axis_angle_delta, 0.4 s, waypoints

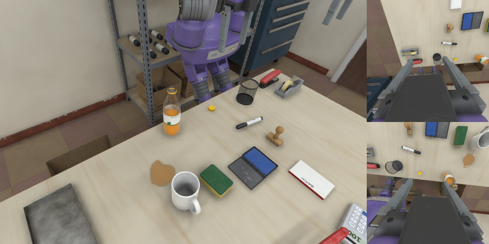R 340 -362 359, 2 2 -100, 2 -100 -2, 80. L 465 -47 415, 0 0 -100, 0 -100 0, 80. Camera 715 -850 632, -53 45 -72, 61 79 5

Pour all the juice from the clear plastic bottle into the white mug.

right position: -2.2 -6.0 1.4; rotation: 0.55 -0.63 0.55 15.3
left position: 0.0 0.0 0.0
